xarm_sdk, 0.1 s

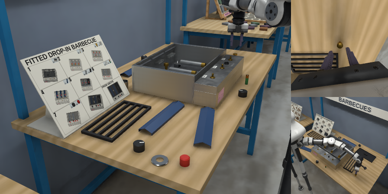R 525 -625 99, 0 0 -100, -95 -32 0, 41. Base. Camera 149 1122 543, 46 -79 -42, -87 -49 -2
arm.set_servo_cartesian([524.8, -624.7, 99.1, 179.9, 0.3, -71.6])
arm.set_gripper_position(313)
base.move(0.0, 0.0, 0.0)

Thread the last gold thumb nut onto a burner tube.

arm.set_servo_cartesian([525.0, -624.6, 94.2, 179.9, 0.3, -71.7])
base.move(-0.1, 0.1, 0.0)
